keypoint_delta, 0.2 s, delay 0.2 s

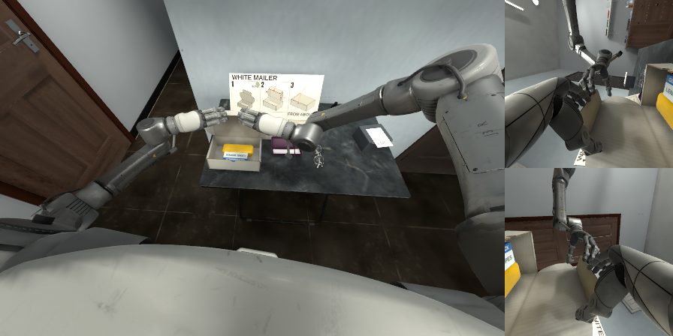R -4 487 521, -51 42 75, -79 -57 -22, 83, tips 11 2 134, 25 100 135, 6 102 136, -11 101 131. L -143 487 528, 60 42 68, -76 57 32, 82, tips 11 -2 134, 25 -100 135, 6 -100 135, -11 -101 131. Base. Camera 700, 0 85 53, 100 0 0

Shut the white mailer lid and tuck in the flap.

R535501489505503496526485528t500500500i500500500m502491500r500500500 L463501493494503497478486531t500500500i500501500m502505500r500500500 B500500500
